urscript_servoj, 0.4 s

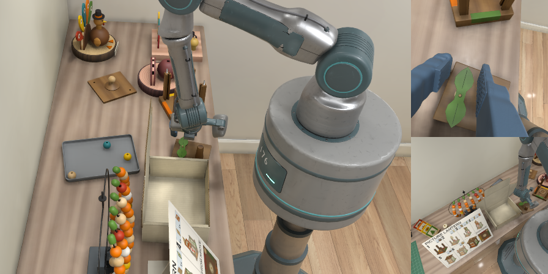R joints 37 71 123 -120 38 21, 253 -331 65, -23 -49 -84, -91 42 1, 41. Torso joints 426. Base. Camera 734 757 1218, -32 -64 -70, -93 35 10
servoj([0.6405, 1.2349, 2.1439, -2.0870, 0.6613, 0.3737])
rq_move(139)
set_torso([0.426])
set_base([0.000, 0.000, 0.0000])

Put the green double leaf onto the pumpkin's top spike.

servoj([0.6343, 1.2950, 2.0906, -2.0901, 0.6635, 0.3857])
set_base([0.000, 0.000, 0.0001])
